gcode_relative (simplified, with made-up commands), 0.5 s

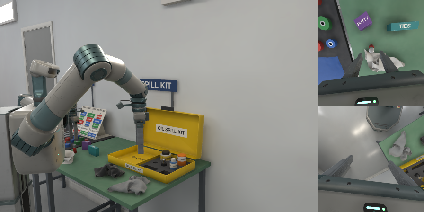R 505 -133 322, 0 0 -100, 0 100 0, 128. L 41 788 137, 0 0 -100, 64 -77 0, 61. Base. Camera 436 -1297 697, 14 98 -16, 99 -14 -1

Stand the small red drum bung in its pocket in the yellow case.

T2 G91 G1 X2.3 Y0.1 Z-39.3 A-0.2 B0.2 C0.1 S50.1
